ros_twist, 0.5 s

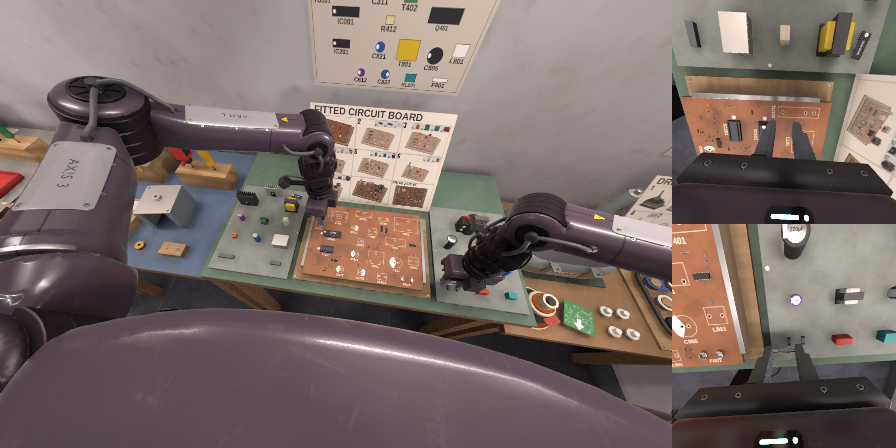R 339 -264 51, 0 0 -100, 3 -100 0, 31. L 477 104 69, 0 -1 -100, 100 -4 0, 23. Base. Camera 122 8 629, 51 8 -85, 15 -99 0

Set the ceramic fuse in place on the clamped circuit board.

right_twist: {linear: {x: -0.003, y: 0.102, z: 0.026}, angular: {x: 0.00, y: 0.00, z: -0.02}}
right_gripper: {position: 0.021}
left_twist: {linear: {x: 0.158, y: 0.163, z: -0.002}, angular: {x: 0.01, y: -0.01, z: -0.22}}
left_gripper: {position: 0.023}
cmd_vel: {linear: {x: 0.000, y: 0.000}, angular: {z: 0.000}}
